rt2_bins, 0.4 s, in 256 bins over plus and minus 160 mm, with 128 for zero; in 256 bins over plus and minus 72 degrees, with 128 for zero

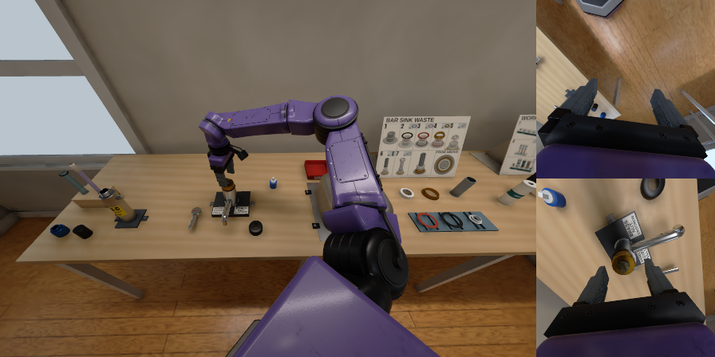R 554 -301 182, -1 0 -100, -50 87 1, 64. L 476 343 400, 0 0 -100, 0 100 0, 94. Base. Head -46 45. Camera 106 -58 665, 48 -51 -71, -73 -69 0

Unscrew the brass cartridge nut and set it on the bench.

0 131 128 103 128 128 124 81 128 128 128 128 128 128 0 128 128 128 128 128
